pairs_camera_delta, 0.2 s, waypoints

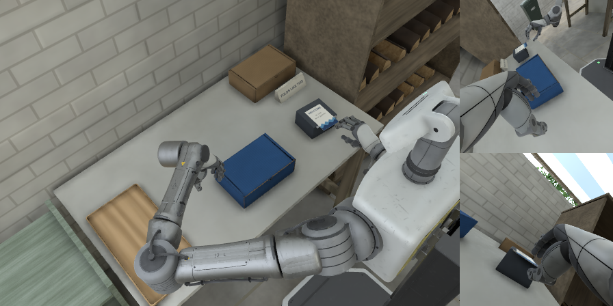R 421 -79 1626, -44 -17 88, -38 -86 -36, 32, tips 15 27 134, 25 74 135, 7 75 135, -11 75 132. L -68 97 1425, -1 67 74, -75 49 -44, 59, tips 12 -13 134, 25 -88 136, 6 -88 136, -12 -89 132. Base. Camera 2173, -4 -59 -81

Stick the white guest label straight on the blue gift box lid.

R: position x=-29 y=-23 z=+35 rotation rx=-0.2 ry=+0.1 rz=-0.1 grip=-14 thumb thumb_x=+1 thumb_y=+7 thumb_z=+0 index index_x=+0 index_y=-7 index_z=+0 middle middle_x=+0 middle_y=-7 middle_z=+0 ring ring_x=+0 ring_y=-8 ring_z=+0 | L: position x=+0 y=-1 z=+1 grip=-1 thumb thumb_x=+0 thumb_y=+0 thumb_z=+0 index index_x=+0 index_y=+0 index_z=+0 middle middle_x=+0 middle_y=+0 middle_z=+0 ring ring_x=+0 ring_y=-1 ring_z=+0 | base forward=+0 left=+0 turn_left=+0.0
